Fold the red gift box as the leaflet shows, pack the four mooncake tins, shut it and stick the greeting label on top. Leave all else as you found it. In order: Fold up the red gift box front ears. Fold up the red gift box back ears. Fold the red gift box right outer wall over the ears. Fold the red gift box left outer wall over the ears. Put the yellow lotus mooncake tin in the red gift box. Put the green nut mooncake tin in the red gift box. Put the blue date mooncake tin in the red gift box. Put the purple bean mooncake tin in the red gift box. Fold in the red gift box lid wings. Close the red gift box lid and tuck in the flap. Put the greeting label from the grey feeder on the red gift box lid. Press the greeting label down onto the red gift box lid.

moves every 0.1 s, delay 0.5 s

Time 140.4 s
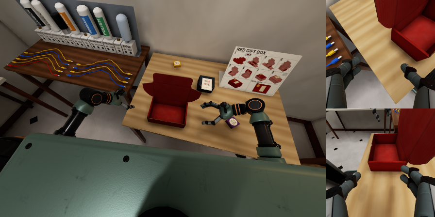C561 R568646320420559512514499599090t500446646i512553647m488553647e608611234 L439647345536584540548519415091t500555645i512447647m488447647e385604251

L442493511495524516500
L442493512494524514500
L442493512494524512500
L443494512494523510500
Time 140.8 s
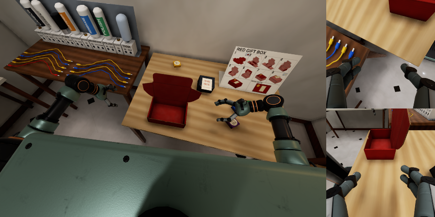C561 R585645323420559512514499599090t500446646i512553647m488553647e613607238 L417645350523594527509526404091t500555645i512447647m488447647e378595259

L442494512494521508500
L442494512493520507500
L446494511493519505500
L468497507496512503500
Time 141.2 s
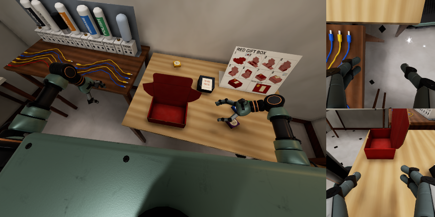C561 R585645323420559512514499599090t500446646i512553647m488553647e614607239 L396643355511598516474518405091t500555645i512447647m488447647e379593267

L488498502499505502500
L499499499500501502500
hold
R500499498
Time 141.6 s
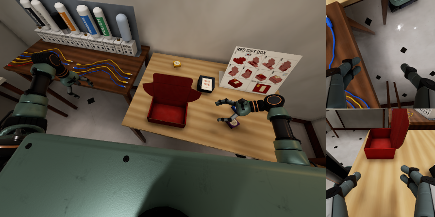C561 R585645323420559512514499599090t500446646i512553647m488553647e614607238 L368640360502600503441504419091t500555645i512447647m488447647e384589284

hold
hold
B502499497
B509495489
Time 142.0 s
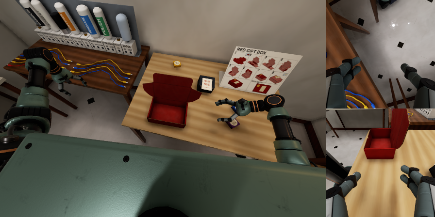C561 R585645323420559512514499599090t500446646i512553647m488553647e614607238 L362639362501600500435500424091t500555645i512447647m488447647e385589286

B519490476
B529485464
B538480453
B546475443
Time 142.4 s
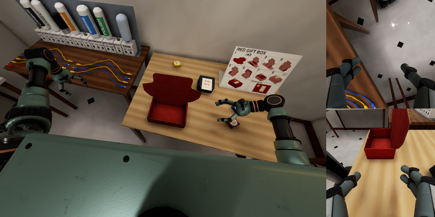C561 R585645322420559512514499599090t500446646i512553647m488553647e614607238 L362639362500600500435500424091t500555645i512447647m488447647e386589286

B551471435
B555468429
B556467427
B557467426
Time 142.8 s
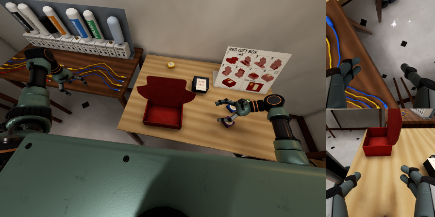C561 R585645323420559512514498599090t500446646i512553647m488553647e616607239 L362639363501600500435501424091t500555645i512447647m488447647e389589292

B556467427
B554469430
B550471434
B545475441
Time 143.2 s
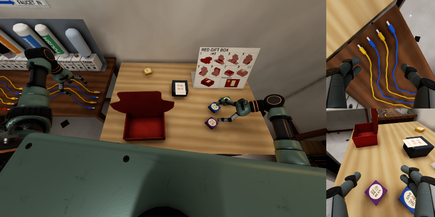C561 R585645322420559512514499599090t500446646i512553647m488553647e617607238 L362640362500600500435500424091t500555645i512447647m488447647e390589292

B538479451
B529484463
B520489475
B510495487
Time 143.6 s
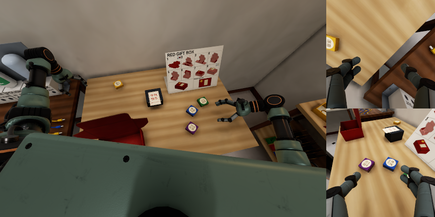C562 R585645322420559512514499599090t500446646i512553647m488553647e616607237 L362640361500600500435500424091t500555645i512447647m488447647e388589290

hold
hold
hold
hold
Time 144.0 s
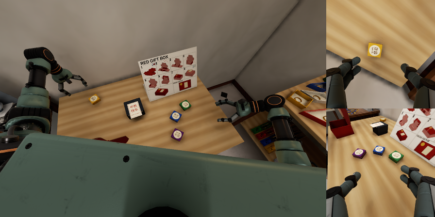C562 R584646321420559512514499599090t500446646i512553647m488553647e613606236 L361639361500600499435499424091t500555645i512447647m488447647e384589284

hold
hold
hold
hold
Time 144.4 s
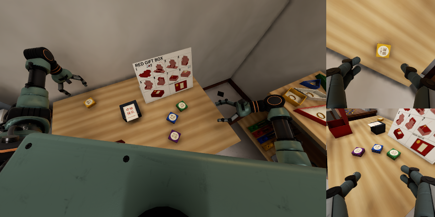C561 R585645322420559512514499599090t500446646i512553647m488553647e614607238 L362639362500600500435500424091t500555645i512447647m488447647e385589286

hold
L500502498
L499518496
L497536494
